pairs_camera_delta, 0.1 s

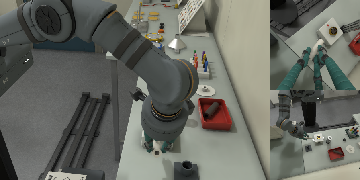R 60 151 707, -2 56 83, 6 -82 56, 29. Base. Camera 613, 1 -84 -54

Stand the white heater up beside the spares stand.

position x=+21 y=-3 z=-9 rotation rx=-10.0 ry=+0.0 rz=+0.6 grip=-11 | base forward=+0 left=+0 turn_left=+0.0
